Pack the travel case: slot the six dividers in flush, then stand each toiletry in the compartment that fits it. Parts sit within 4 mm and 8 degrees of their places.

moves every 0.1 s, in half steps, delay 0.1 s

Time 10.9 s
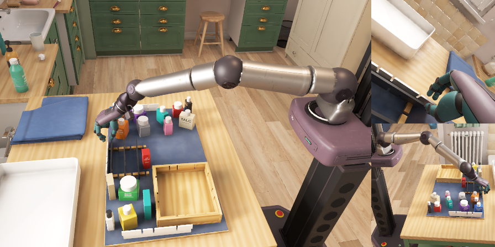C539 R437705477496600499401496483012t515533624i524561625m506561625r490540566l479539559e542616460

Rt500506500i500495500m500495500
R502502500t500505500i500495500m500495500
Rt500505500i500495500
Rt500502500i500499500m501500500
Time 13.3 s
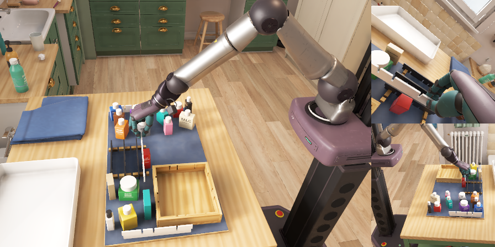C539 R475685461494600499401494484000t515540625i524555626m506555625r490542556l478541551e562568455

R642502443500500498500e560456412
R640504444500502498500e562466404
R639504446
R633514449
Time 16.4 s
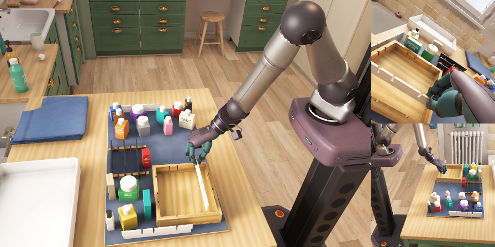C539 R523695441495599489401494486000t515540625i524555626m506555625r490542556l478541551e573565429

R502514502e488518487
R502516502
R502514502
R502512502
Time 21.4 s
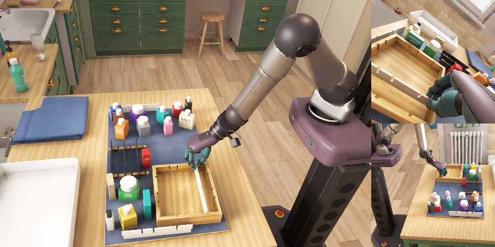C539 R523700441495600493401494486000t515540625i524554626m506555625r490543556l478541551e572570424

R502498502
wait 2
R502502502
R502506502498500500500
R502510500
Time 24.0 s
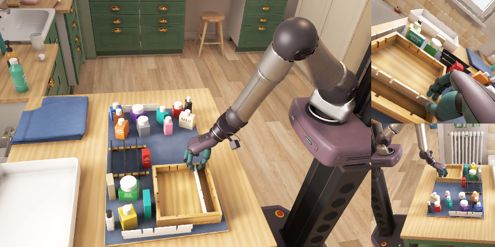C539 R523700441495600493401494487010t515534624i524560626m506560625r490541565l478540558e572570424

R488424479498516500500
R478436465498528500500t500499500i500501500m500501500
R471458451498538500500r500500501
R465476440496546499500
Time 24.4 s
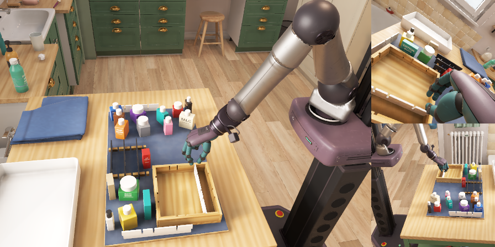C539 R520690438495600493400494497011t515534624i524560626m506560625r490541565l479540559e580562425

R463490431496550499500
R461496429496552501500
R461498427496552501500
R461498427496552501500l500499501
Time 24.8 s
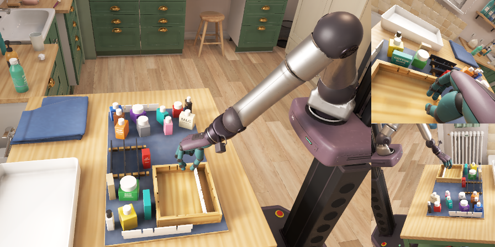C539 R513689426493599493404495527012t515533624i524560626m506561625r490541566l479540559e591566408

R461498427496552501500
R461498427496552501500
R461498427497552504500
R460498427497552504500e542598423
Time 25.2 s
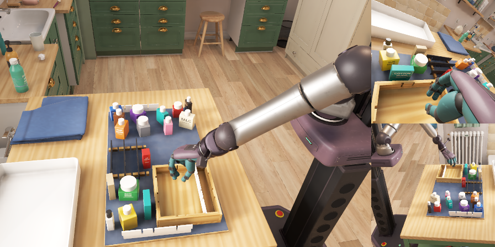C539 R507689416491599493414496550012t515533624i524560626m506561625r490541566l479539560e598575396

R460498427497552504500
R460498427497552504500
R461498429497552504500
R461498427497552504500
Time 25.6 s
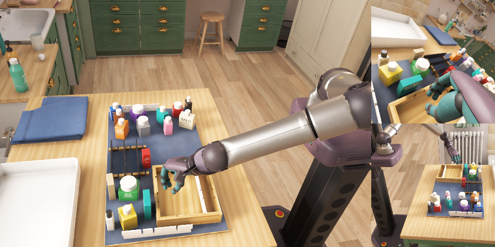C539 R499689402487599494434495575012t515533624i524560626m506561625r490541566l479539560e603594384

R461498429498552502500
R461498429498552502500
R461498431497552504500
R463500431497550504500
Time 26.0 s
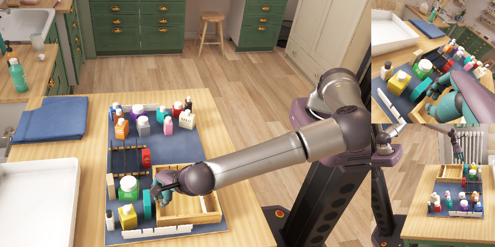C539 R494688392484599497455496589012t515533624i524560626m506561625r490541566l479539560e599603382

R465500438499548504500
R472500447500540502500
R481498464500530502500
R488498477498518500500
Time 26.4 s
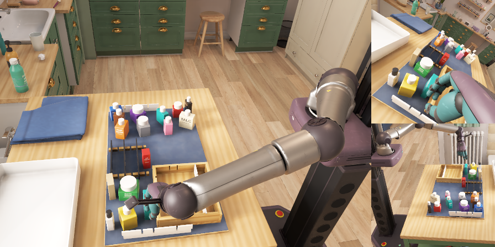C539 R488689382482598501479495598012t515533624i524560626m506561625r490541566l479539560e587615385

R496496489498510500500
R499498496
hold
hold
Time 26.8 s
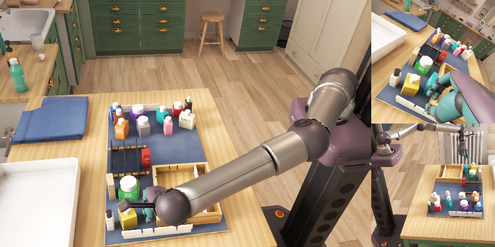C539 R487689380482598502486496599012t515533624i524560626m506561625r490541566l479539560e581619389

hold
hold
R502526500
R502554500
R504574501
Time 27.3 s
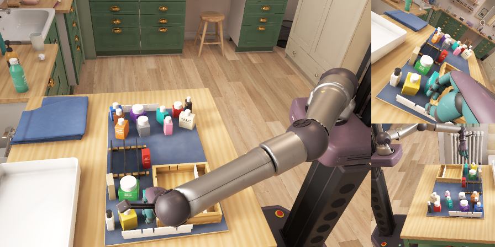C539 R487692379482598502485496599012t515533624i524560626m506561625r490541566l479539560e580621389

R504578503
R502566502500500502500
R502552502
R502534502
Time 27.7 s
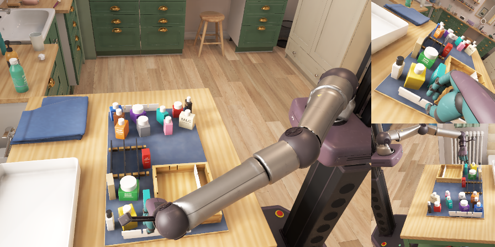C539 R487703379482598502486496599012t515533624i524560626m506561625r490541566l479539560e578628390

R502520502t500504500i500494500m500495500
R504510503
R504506503i500493499m500495500
Rt500504500i500494499m500495500
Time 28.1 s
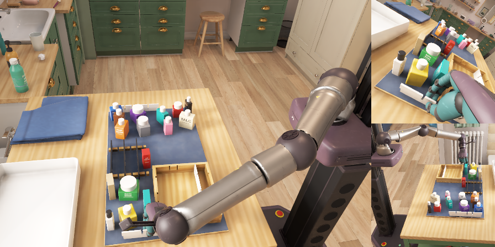C539 R487706379482598502486496599004t515536624i524556626m506556625r490541566l479539560e578630391

R502500502m500495500
Rt500501500i499499500m500500499
Rt501505498i499498499m500499498r500500499l500501499
Rt501510496i498497498m500498497r500500497l501500497
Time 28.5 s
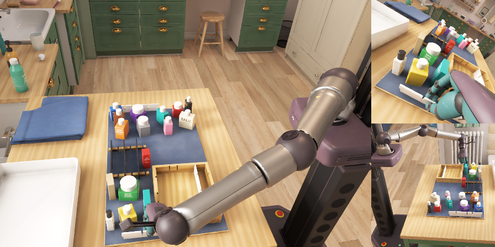C539 R487706379482598502486496599001t515537624i524553626m506554625r490541566l479539560e578630391

Rt501511496i499495498m500496498
Rr500500497l501501497
Ri499494498m499495499r500500497l501500497
R503496505r500500497
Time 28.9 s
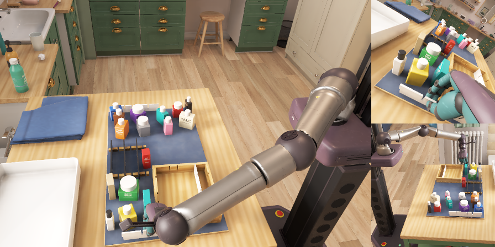C539 R487706379482598502486496599000t515539624i524553625m507554625r490540562l479540556e578630391

Rr500500497l500500498
hold
Rr500500497l500500498
hold
Rr500501497l500501498
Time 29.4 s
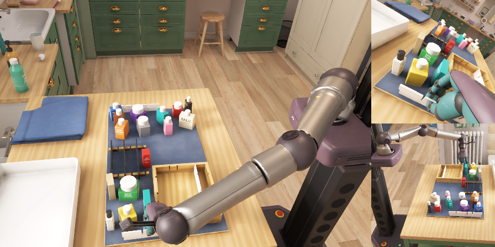C539 R487706380482598502486496599000t515538624i524553625m506553625r490540559l479539553e578630391

hold
hold
R502488502
R502474502r499501499l500501499
R504448503500498500500
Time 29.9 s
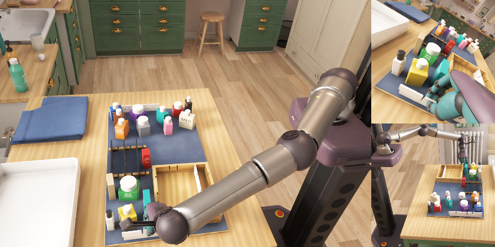C539 R487706380482598502486496599000t515538624i524553625m506553625r491541557l479540552e578630391

R505428505500496500500
R510416512500488500500
R515416519500480500500e558432467
R519434526500468500500e573432463
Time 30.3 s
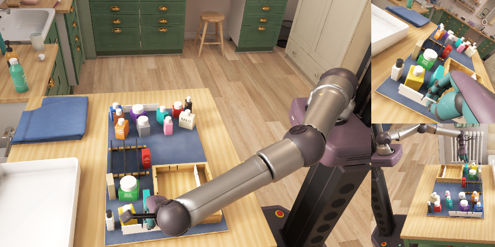C539 R487695380482598501482496598000t515538624i524553625m506554625r490542556l478541551e584619387

R524454533500458500500e580430467
R529474538502452500500
R533486541502448500500
R535494542502448500500
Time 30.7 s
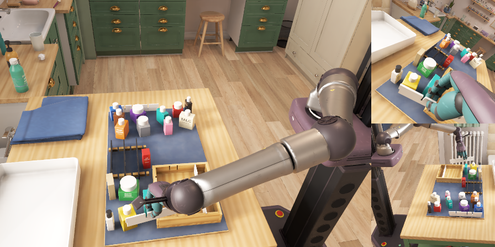C539 R490688385482598497461496592000t515538624i524553625m506554625r490542556l478541551e596608382

R533496541500446500500
R532498543500446500500
R530498543500446500500
R531498541502446502500
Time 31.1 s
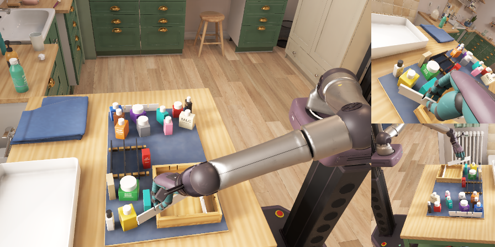C539 R495688390484598492438496579000t515538624i524553625m506554625r490542556l478541551e602600382

R531498541500448502500
R531498541500448502500
R531498541500448500500
R531498541500446500500
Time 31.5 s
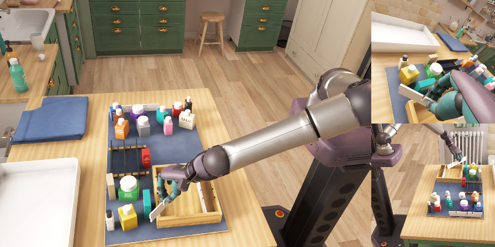C539 R500688397487598488416496555000t515538624i524553625m506554625r490542556l478541551e601584389

R531498541500446500500
R531498541500446500500
R531496539500446500500
R529496538498446500500
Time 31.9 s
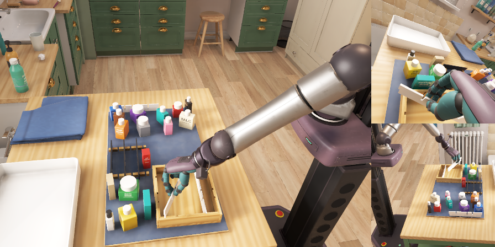C539 R504688403491599485404496528000t515538624i524553625m506554625r490542556l478541551e592570404

R529496536498446500500
R528502534498450502500
R524510531498454502500
R520518524498464500500
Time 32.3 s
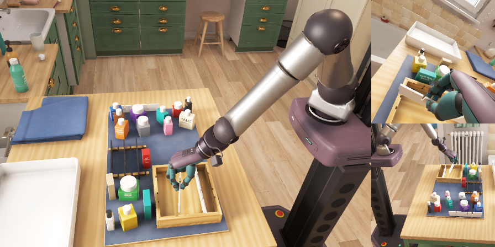C539 R509689409496598483400496500000t515538624i524553625m506554625r490542556l478541551e581562422

R515520517498476500500
R510516512498486500500
hold
hold
